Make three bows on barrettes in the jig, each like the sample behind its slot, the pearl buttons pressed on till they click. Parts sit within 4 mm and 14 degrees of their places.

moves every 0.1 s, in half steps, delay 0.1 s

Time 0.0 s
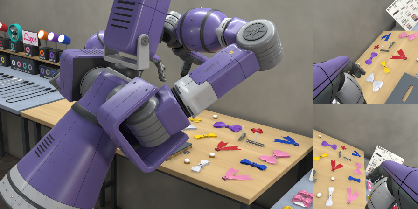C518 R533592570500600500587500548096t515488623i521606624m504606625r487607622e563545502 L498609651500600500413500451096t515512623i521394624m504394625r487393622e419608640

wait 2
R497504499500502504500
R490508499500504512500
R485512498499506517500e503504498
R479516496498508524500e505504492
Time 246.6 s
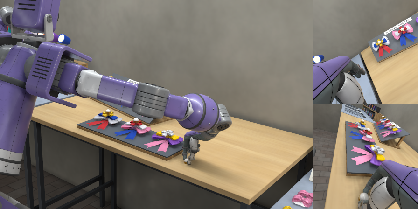C518 R533667602481598492463500593006t515532624i515563625m507544568r490540560e499595545 L366609732500600500439500421096t515512623i521394624m504394625r487393622e298609691

R501498502t501507498m500500497r500501498
R501488502
R499476503
R496466509500504500500m500501498r500501499
R491462524500510500500
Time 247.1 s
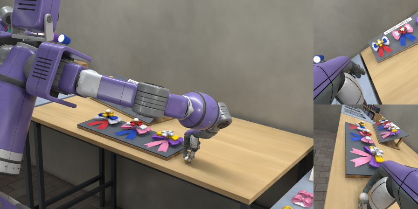C518 R533665602481598492463500593006t515532624i515563625m507544566r490541559e499594544 L366609732500600500439500421096t515512623i521394624m504394625r487393622e298609691

R482458551500520500500
R474454574500528500500
R469450591501536502500
R465448598501540502500
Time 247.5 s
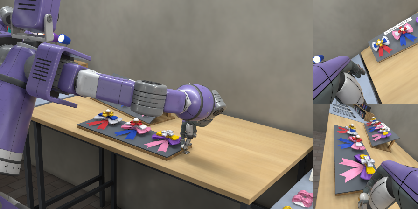C518 R530656612480598494476501597007t515532624i515563625m507545564r490542558e498592542 L366609732500600500439500421096t515512623i521394624m504394625r487393622e298609691

R465446598502540499500
R467450590502536499500
R473462572501530502500
R482478551501522502500
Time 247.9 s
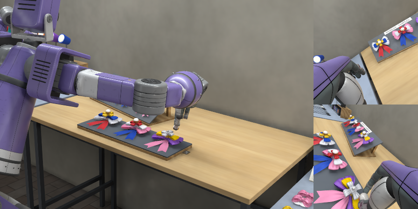C518 R523645633480598500504500600006t515533624i515563625m507545564r490542558e499591544 L366609732500600500439500421096t515512623i521394624m504394625r487393622e298608691

R491500528501512502500
R496516509
R500518500
hold
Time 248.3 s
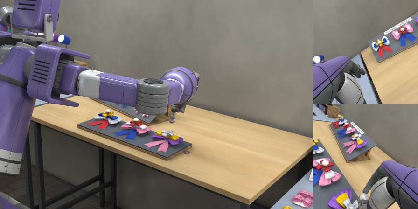C518 R520644640479598503514500599006t515533624i515563625m507545564r490542558e500592546 L366609732500600500439500421096t515512623i521394624m504394625r487393622e298609691

hold
hold
R491506493
R481512488
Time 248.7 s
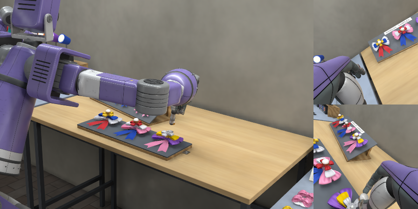C518 R520645640479598503514500599006t515533624i515563625m507545564r490542558e500592546 L366609732500600500439500421096t515512623i521394624m504394625r487393622e298609691

R477516486
R481516488500502500500
R489514493
R496512498
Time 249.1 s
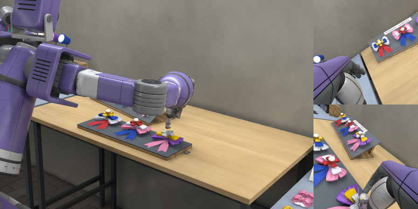C518 R516648637479598503515500599006t515533624i515563625m507545564r490542558e499591543 L366609732500600500439500421096t515512623i521394624m504394625r487393622e298609691

R500512500
R500510500
R500508500
R502508499
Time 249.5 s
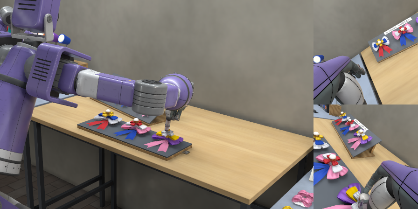C518 R516650637479598503515500599006t515533624i515563625m507545564r490542558e499592543 L366609732500600500439500421096t515512623i521394624m504394625r487393622e298609691

R500506500
hold
hold
R500500500
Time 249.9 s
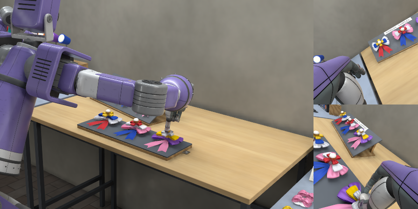C518 R516651637479598503515500599006t515533624i515563625m507545564r490542558e499592543 L366609732500600500439500421096t515512623i521394624m504394625r487393622e298609691

hold
Rt500505499i500495499
Rt500502500i500498500
Rt500499500i500501500
